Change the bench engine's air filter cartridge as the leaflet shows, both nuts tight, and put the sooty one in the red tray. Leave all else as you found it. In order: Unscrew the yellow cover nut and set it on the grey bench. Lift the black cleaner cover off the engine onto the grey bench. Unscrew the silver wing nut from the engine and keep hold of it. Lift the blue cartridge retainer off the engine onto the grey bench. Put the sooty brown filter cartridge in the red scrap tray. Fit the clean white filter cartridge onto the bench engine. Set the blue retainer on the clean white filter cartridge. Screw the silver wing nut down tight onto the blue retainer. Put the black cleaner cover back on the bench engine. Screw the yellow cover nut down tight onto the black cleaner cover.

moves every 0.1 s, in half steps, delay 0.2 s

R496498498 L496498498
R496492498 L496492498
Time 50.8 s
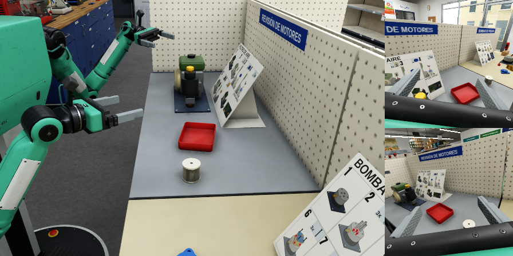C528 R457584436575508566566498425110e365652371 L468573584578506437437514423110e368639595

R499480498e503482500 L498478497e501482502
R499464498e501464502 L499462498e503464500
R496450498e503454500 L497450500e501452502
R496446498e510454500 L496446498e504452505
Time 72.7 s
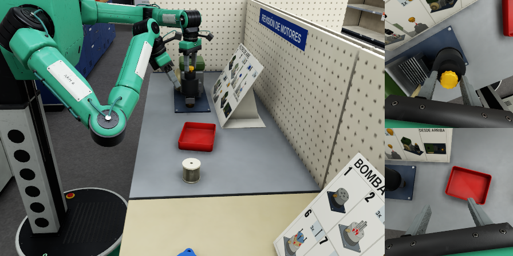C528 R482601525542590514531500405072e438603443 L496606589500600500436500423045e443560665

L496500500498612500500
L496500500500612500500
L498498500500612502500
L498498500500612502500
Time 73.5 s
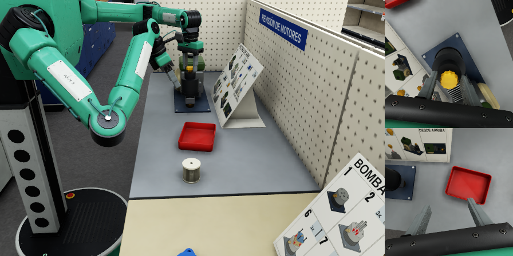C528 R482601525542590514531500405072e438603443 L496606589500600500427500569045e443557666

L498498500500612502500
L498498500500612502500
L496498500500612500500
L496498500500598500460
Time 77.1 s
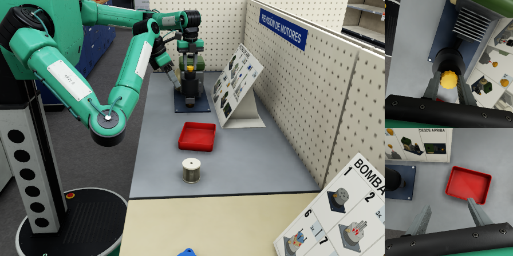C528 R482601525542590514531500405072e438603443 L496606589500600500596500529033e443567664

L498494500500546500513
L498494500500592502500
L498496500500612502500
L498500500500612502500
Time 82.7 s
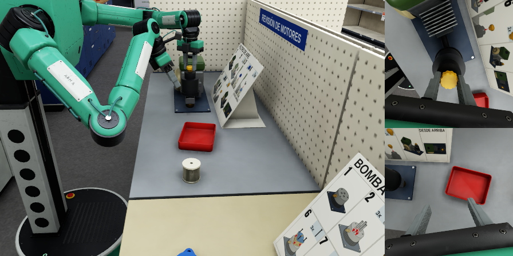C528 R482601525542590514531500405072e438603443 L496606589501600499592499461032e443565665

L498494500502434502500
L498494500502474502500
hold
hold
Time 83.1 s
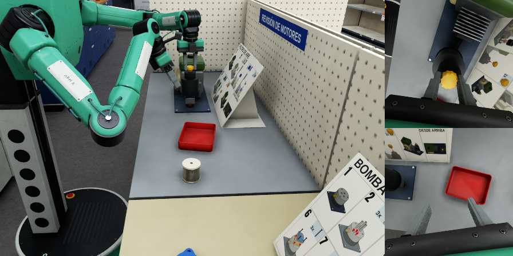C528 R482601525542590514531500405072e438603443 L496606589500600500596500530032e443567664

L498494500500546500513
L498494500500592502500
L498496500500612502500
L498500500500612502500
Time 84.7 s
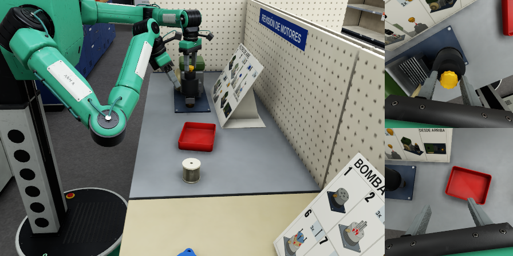C528 R482601525542590514531500405072e438603443 L496606589500600500436500423045e443560665

L498500500500612502500
L498500500500612500500
L498498500498612500500
L498498500498612502500
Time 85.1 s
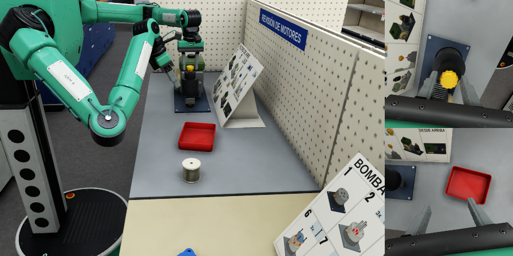C528 R482601525542590514531500405072e438603443 L496606589500600500400500504045e444558665

L498498500500612500500e502490498
L498498500500612500500
L498498500500612500500
L496500500500612502500
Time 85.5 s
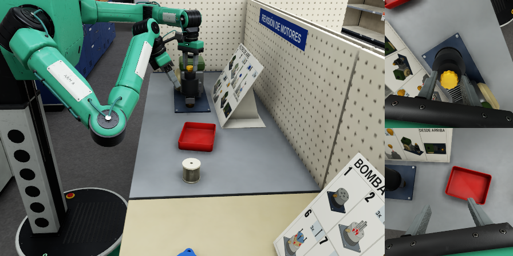C528 R482601525542590514531500405072e438603443 L496606589500600500435500576045e444556666

L496498500500612502500
L498498500498612500500
L498498500498612500500
L498498502500596500460
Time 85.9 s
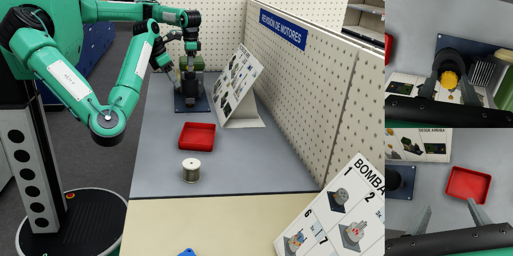C528 R482601525542590514531500405072e438603443 L496606589500600500512500599045e444555666

L498498500500520500460
L498498500500438500460
L498498500502396500490
L498498500502388500490
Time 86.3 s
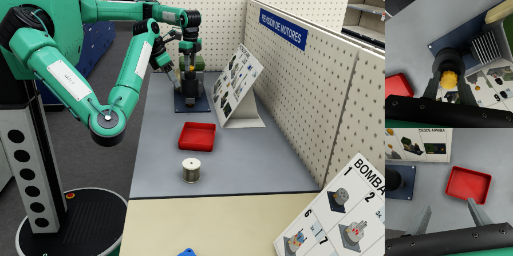C528 R482601525542590514531500405072e438603443 L496606589500600500548500588033e443555666

L498498500500388498490
L498498500502388498500e500500500
L498496500502388500500
L498496500502388498500
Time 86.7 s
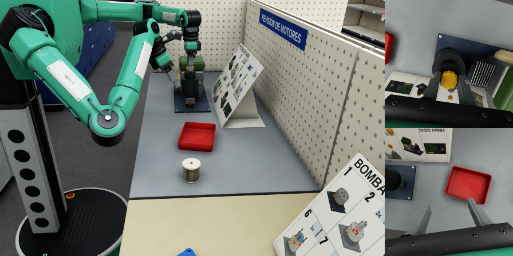C528 R482601525542590514531500405072e438603443 L496606589500600499469501595032e443556666

L498496500502388498500
L498496500502388500500
L498496500502388500500
L498496500502386500500
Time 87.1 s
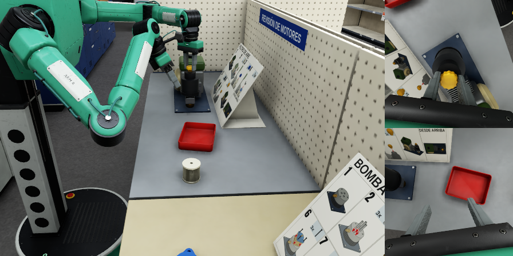C528 R482601525542590514531500405072e438603443 L496606589500600499409500543032e443557666

L498496500502386500500
L498496500502388500500
L498496500502388500500
L498496500502388500500
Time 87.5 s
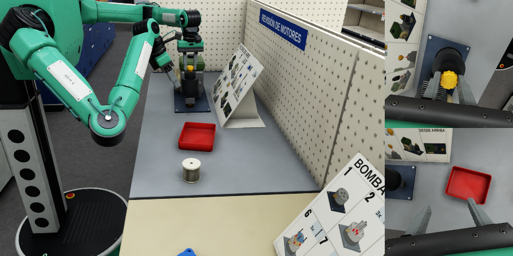C528 R482601525542590514531500405072e438603443 L496606589500600499404500472032e443559666

L498496500502388500500
L498494500502388500500
L498494500502388500500
L498494500502388500500
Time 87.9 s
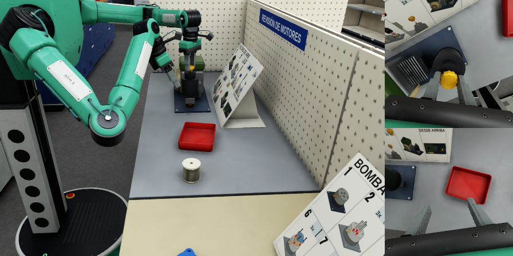C528 R482601525542590514531500405072e438603443 L496606589500600499455499411032e443561665

L498494500502388500500
L498494500504388500500
L498494500504388500500e504502492
L498494500502388500500
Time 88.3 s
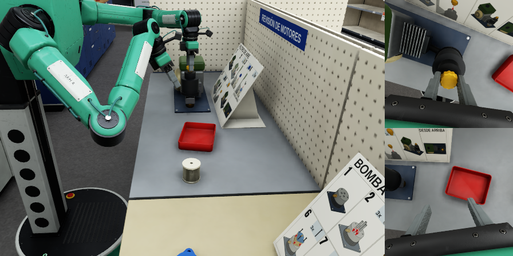C528 R482601525542590514531500405072e438603443 L496606589500600499534499406032e443563665

L498494500502386500500
L498494500502386500500
L498494500502388500500
L498494500502396500500
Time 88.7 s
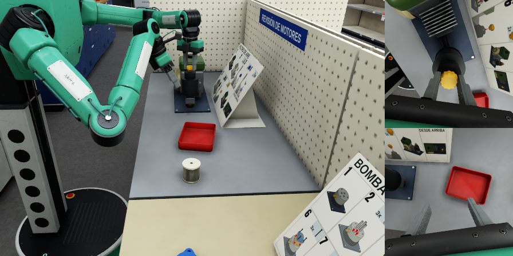C528 R482601525542590514531500405072e438603443 L496606589501600499592499461032e443564665

L498494500502432502500
hold
hold
hold
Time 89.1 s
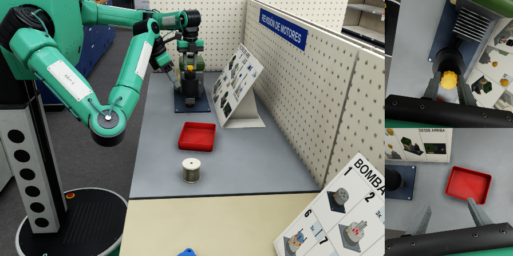C528 R482601525542590514531500405072e438603443 L496606589500600500595500530032e443567664

L498494500500546500513
L498494500500592502500
L498496500500612502500
L498500500500612502500
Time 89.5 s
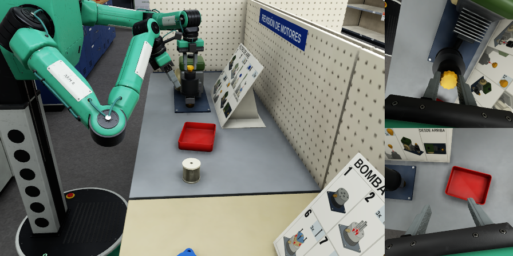C528 R482601525542590514531500405072e438603443 L496606589501600500598499519039e443566664

L498500502500610500500
L496498502500612500500
L496498500500612500500
L498498500498612500500
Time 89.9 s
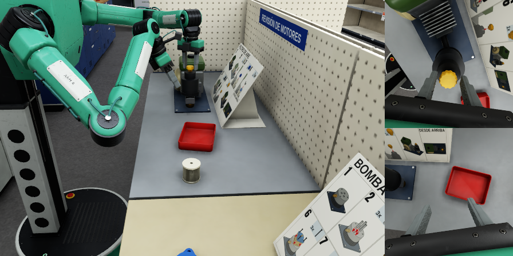C528 R482601525542590514531500405072e438603443 L497605589500600500581500442045e443564664

L498498500498612502500
L498500500500614502500
L498500500500612500500
L498498500498612500500
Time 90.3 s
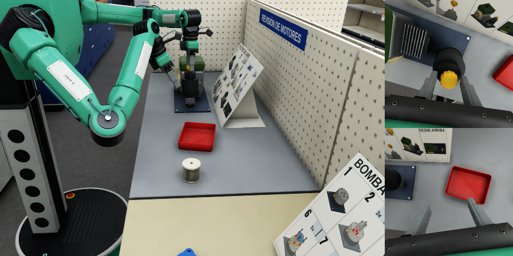C528 R482601525542590514531500405072e438603443 L496605589500600500502500400045e443561665

L496498500498612500500
L496498500500612500500
L498498500500612500500
L498498500498612502500
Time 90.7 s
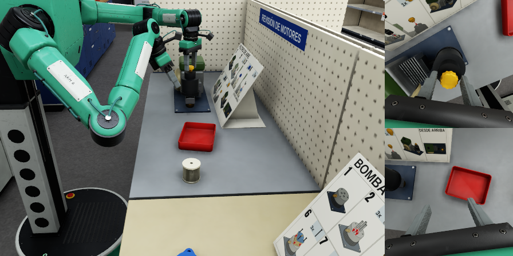C528 R482601525542590514531500405072e438603443 L496606589500600500429500430045e443559665

L498498500498612502500
L498498500500612500500
L498498500500612500500
L498498500500612500500
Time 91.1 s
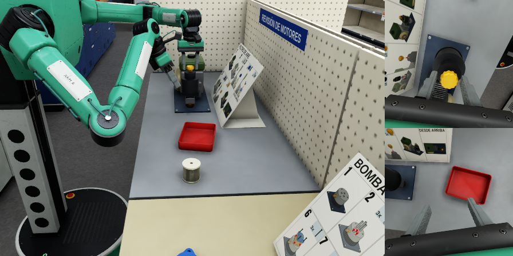C528 R482601525542590514531500405072e438603443 L496605589500600500400500494045e443558665

L498498500498612500500
L498498500498612502500
L498500502500612502500
L498500500500612500500
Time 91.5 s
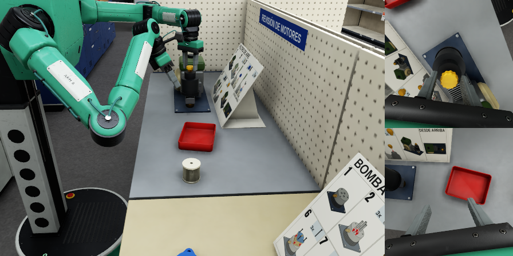C528 R482601525542590514531500405072e438603443 L496605589500600500435500576045e443557666

L496498500500614500500
L496498500500612500500
L498498500500612502500
L498498500500596502460e502490498
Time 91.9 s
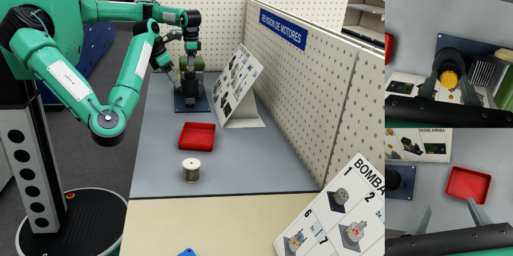C528 R482601525542590514531500405072e438603443 L496606589500600500512500599045e444556666

L498498500500520500460
L498498500500438498465
L498498502500396498500
L498496502500388498500
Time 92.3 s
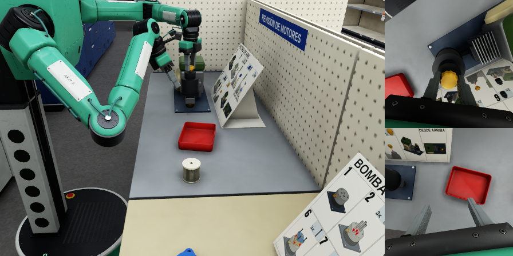C528 R482601525542590514531500405072e438603443 L496606589500600500548500588032e444554666

L498496500502388498500
L498496500502386498500
L498496500502388498500
L498496500502388498500
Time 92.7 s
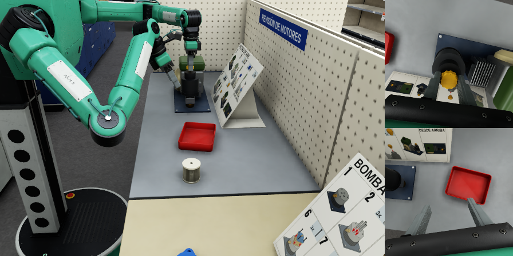C528 R482601525542590514531500405072e438603443 L496606589500600499479501598032e443556666

L498496500502388500500
L498494500502388500500
L498494500504386500500
L498494500504388500500
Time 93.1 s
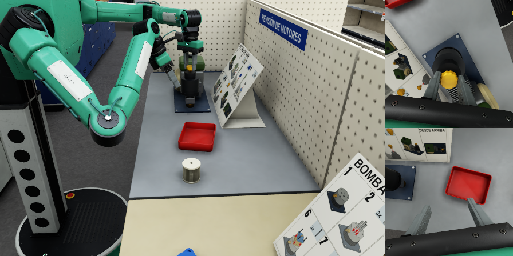C528 R482601525542590514531500405072e438603443 L496606589500600499409501542032e443558666

L498494500502388500500e504496494
L498494500502388500500
L498494500502388500500
L498492500502388500500
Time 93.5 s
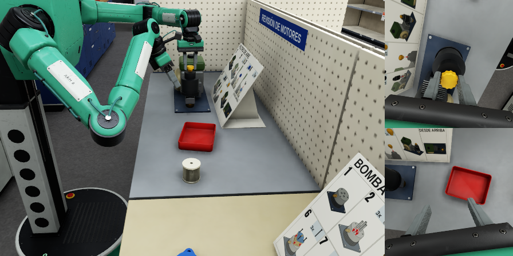C528 R482601525542590514531500405072e438603443 L496606589500600499407500463032e443558666

L500492500502388500500
L500492500502388498500
L500492500502388498500
L500492500502388498500
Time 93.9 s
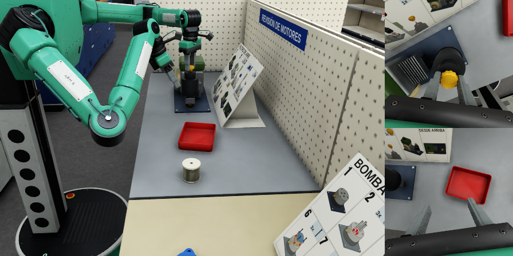C528 R482601525542590514531500405072e438603443 L496606589499600500464500407032e443560665

L500492500502386498500
L500492500502386498500
L500490500504388498500
L500490500504390500500
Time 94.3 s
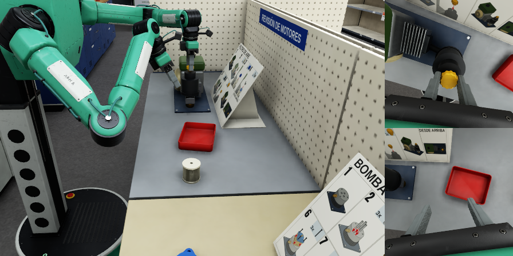C528 R482601525542590514531500405072e438603443 L496605589500600499534499406032e443562665

L500490500504388500500
L500490500502388500500
L498490500502388500500
L498494500502394500500
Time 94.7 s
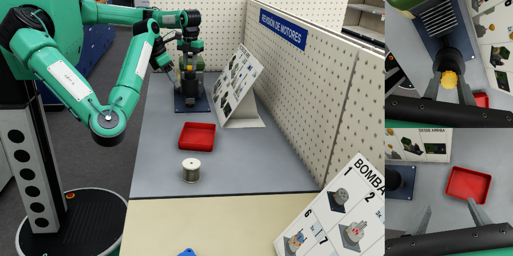C528 R482601525542590514531500405072e438603443 L496605589500600499592500461032e443564665

L498498500502432500500
hold
hold
hold
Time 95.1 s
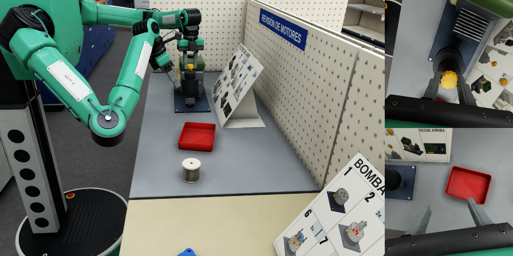C528 R482601525542590514531500405072e438603443 L496604589500600500595500530032e443565664

hold
hold
L498498502
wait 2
L496498502
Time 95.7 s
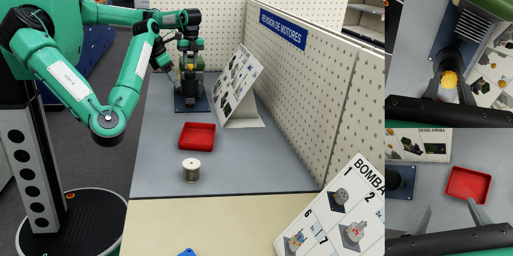C528 R482601525542590514531500405072e438603443 L496604589500600500595500530032e443565664

hold
L496494500500502500500
L490476501500512500500
L478460503500526500500
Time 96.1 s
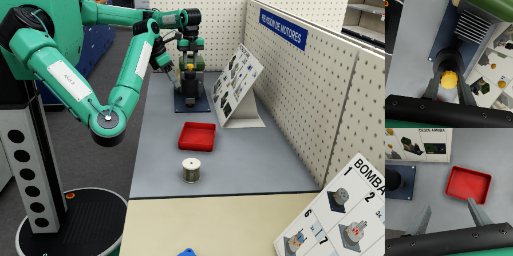C528 R482601525542590514531500405072e438603443 L496604589500600500595500530032e443565664

L445468511500546500500
L411486515500562500500
L391498520498568500500e461496554
L387504522498570502500e459480556
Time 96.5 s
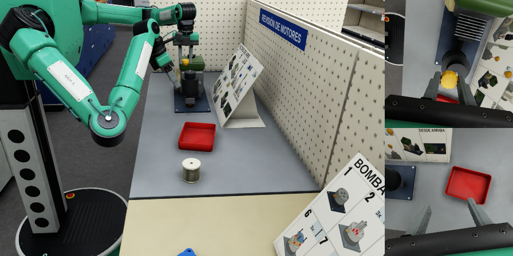C528 R482601525542590514531501405072e438603443 L489599591500600500600500506032e442563667

L391516522500574502500e459478552
L399530519500576502500
L413548513500578502500
L431564512500578502500
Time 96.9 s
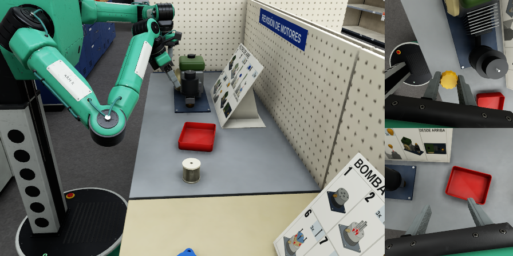C528 R482601525542590514531500405072e438603443 L464602596501600500586499449032e431560681

L454582508500578502500
L470598504500576502500
L484608501500572500500
L494608500498566500500
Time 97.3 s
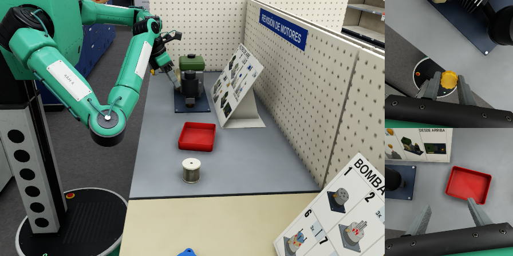C528 R482601525542590514531500405072e438603443 L453619597500600500544500410032e425568685

L496604500498548500500
L496598500500530500500
L498582500500514498500
L498560498
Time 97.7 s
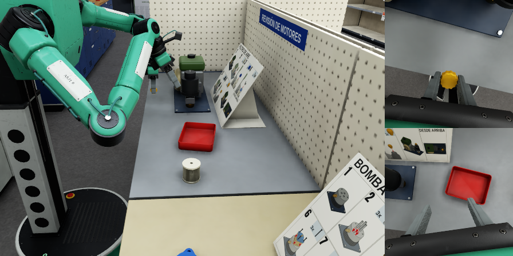C528 R482601525542590514531500405072e438603443 L452642598499600500510500400032e422577684

L498538500
L498526500
L498512500
hold
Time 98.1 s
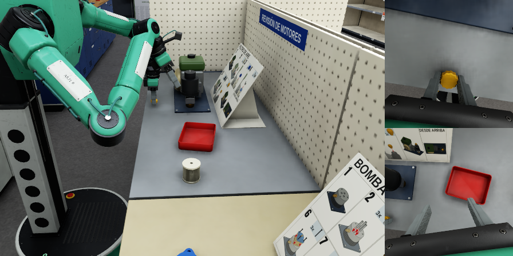C528 R482601525542590514531500405072e438603443 L453652598500600500508500400032e421582683

hold
L498502500500500500520
hold
hold
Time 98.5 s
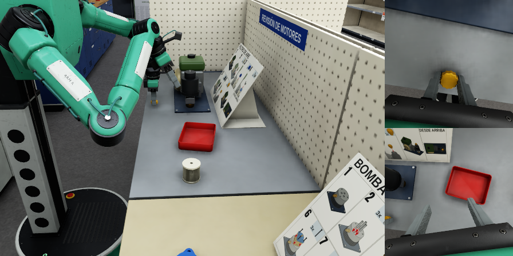C528 R482601525542590514531500405072e438603443 L453652598500600500508500400045e420582683

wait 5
L500498498
hold
hold
hold
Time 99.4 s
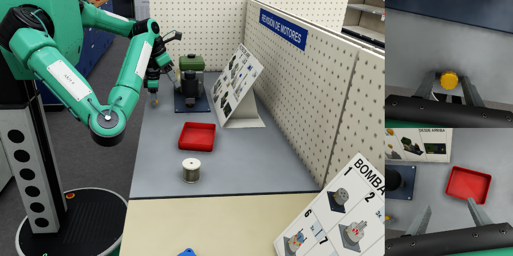C528 R482601525542590514531500405072e438603443 L453653597500600500508500400052e421582683

L498472500
R498498504 L498444500500504500500
R501496522500496500500e516486507 L502418500502520494500
R506496544500492498500e531470512 L502404500505536490500
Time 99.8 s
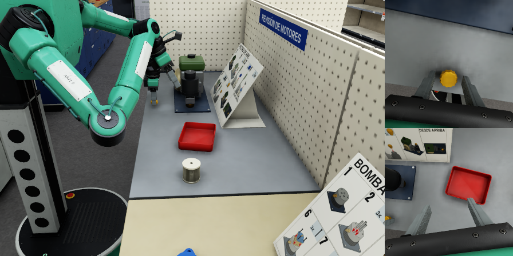C528 R482601525542590514531500405072e438603444 L453647597500600500507500400052e421580684

R510494571502488498500e547450521 L502394500505544488500
R511494591502486498500e556440535 L502392502507546488500
R513492601502484498500e553456555 L504394504509546488500
R514492605502484496500 L506394506509546486500
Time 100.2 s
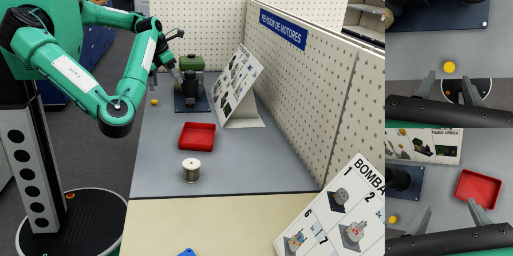C528 R484600539542589518538500408072e447593448 L453626598509600502477504403052e424569686

R514492605502484496500 L511396519511550487500
R512492605502482496500 L516402535515554487500
R512492605504482496500 L525416555517556487500
R515494603504482494500 L532432572519556487500
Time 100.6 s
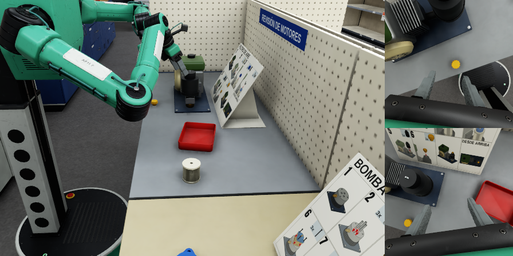C528 R488599561541588523549500413072e455590465 L456604602520598505445516418052e423556689

R517498597502482494500 L538452584519552489500
R517502587502484494500 L541468590519548489500e425476548
R517508565502488496500 L543478594519546491500e421482546
R514510541 L543484594519544491500e424490538
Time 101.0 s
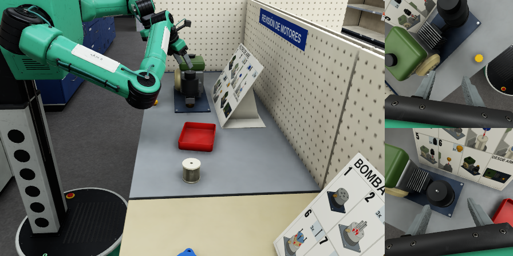C528 R492599582541587529560499420072e459587480 L464593619532595508421531447052e409549699

R509506517502498498500 L540484586519540491500
R502500504 L534486576519534491500
L523488555514526493500
R498498496502500500500 L516492537510516497500
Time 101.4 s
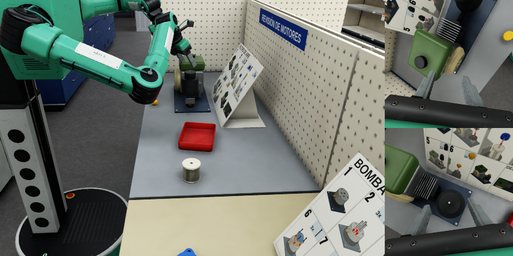C528 R494601588541586531562499421072e459587485 L472591636539591510412540474052e397547705

L507496516506508498500
hold
R498498498 L498498498
hold
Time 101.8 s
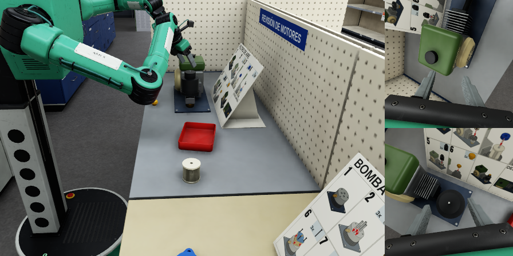C528 R494601587541586532562500421072e459588484 L475590643543590511411544486052e391547707

hold
hold
L498496496
R498498496 L496496494
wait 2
L498498498
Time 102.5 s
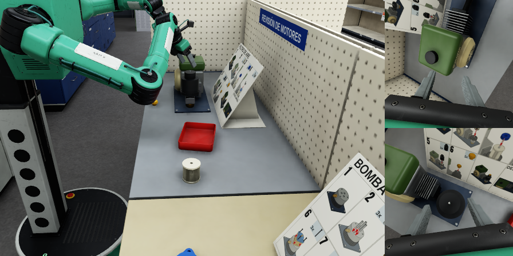C528 R494601587541586532562500421072e459588484 L475590643543590511411544486052e391547707

hold
R498508500
R500528502500498500500
R504544504
R508550506
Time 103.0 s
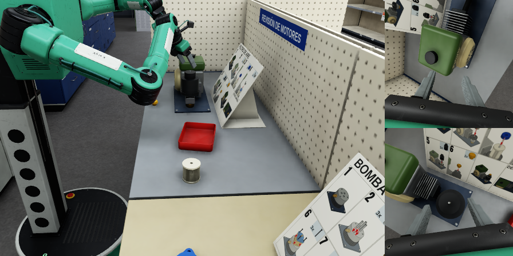C528 R494604588540586532562500422072e459589484 L475590643543590511411544486052e391547707

R506544506
R506532504
R502518502
R500506500
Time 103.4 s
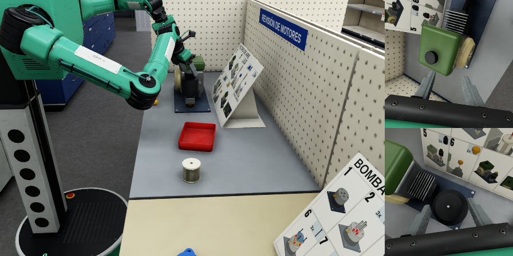C528 R496613589540586532562500422072e457593484 L475590643543590511411544486052e391547707

hold
hold
R498498496500500500460
R498498498500500500460
R498498498500500500460
